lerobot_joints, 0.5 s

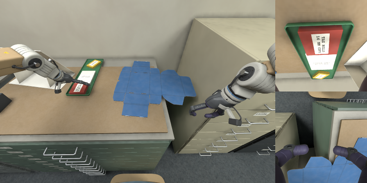R joints 116 53 -112 127 -66 8 75, 345 -262 146, 12 21 -97, 0 98 21, 42, tips 0 -30 130, 0 29 131. L joints 99 38 -122 66 -44 2 34, 602 397 88, 48 1 -88, -1 100 0, 126, tips 0 93 134, 0 -92 135. Torso joints 602. Base. Head 0 46. Camera 98 0 553, 69 0 -72, 0 -100 0
{"right_j1.pos": 116.5, "right_j2.pos": 53.1, "right_j3.pos": -112.3, "right_j4.pos": 127.4, "right_j5.pos": -66.2, "right_j6.pos": 8.2, "right_j7.pos": 75.3, "right_grip.pos": 33, "right_thumb_x.pos": 0.0, "right_thumb_y.pos": -30.0, "right_thumb_z.pos": 130.5, "right_index_x.pos": 0.0, "right_index_y.pos": 28.6, "right_index_z.pos": 130.9, "left_j1.pos": 99.5, "left_j2.pos": 37.6, "left_j3.pos": -122.4, "left_j4.pos": 65.5, "left_j5.pos": -43.7, "left_j6.pos": 1.9, "left_j7.pos": 34.2, "left_grip.pos": 100, "left_thumb_x.pos": 0.0, "left_thumb_y.pos": 92.7, "left_thumb_z.pos": 134.4, "left_index_x.pos": 0.0, "left_index_y.pos": -91.7, "left_index_z.pos": 135.1, "t1.pos": 602.0, "forward.pos": 0.0, "left.pos": 0.0, "turn_left.pos": 0.0, "pan.pos": 0.0, "tilt.pos": 45.8}

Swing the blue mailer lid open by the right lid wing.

{"right_j1.pos": 116.5, "right_j2.pos": 53.0, "right_j3.pos": -112.3, "right_j4.pos": 127.3, "right_j5.pos": -66.2, "right_j6.pos": 8.2, "right_j7.pos": 75.3, "right_grip.pos": 33, "right_thumb_x.pos": 0.0, "right_thumb_y.pos": -29.6, "right_thumb_z.pos": 129.5, "right_index_x.pos": 0.0, "right_index_y.pos": 29.2, "right_index_z.pos": 130.8, "left_j1.pos": 106.5, "left_j2.pos": 41.4, "left_j3.pos": -120.6, "left_j4.pos": 73.3, "left_j5.pos": -50.6, "left_j6.pos": 1.2, "left_j7.pos": 35.6, "left_grip.pos": 100, "left_thumb_x.pos": 0.0, "left_thumb_y.pos": 92.2, "left_thumb_z.pos": 134.9, "left_index_x.pos": 0.0, "left_index_y.pos": -91.3, "left_index_z.pos": 134.7, "t1.pos": 601.5, "forward.pos": 0.1, "left.pos": -0.1, "turn_left.pos": 0.0, "pan.pos": -0.2, "tilt.pos": 45.7}
